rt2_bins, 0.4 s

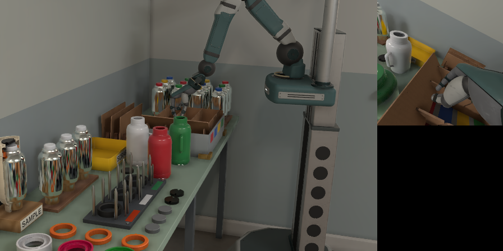R 522 103 149, -1 29 -96, 97 -24 -9, 3, tips 15 33 124, 16 60 125, 6 43 74. Base. Camera 312 2149 689, 8 -96 -27, -100 -9 4

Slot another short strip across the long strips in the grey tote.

0 127 126 99 145 120 105 247 128 128 128 128 128 128 128 128 128 128 128 128
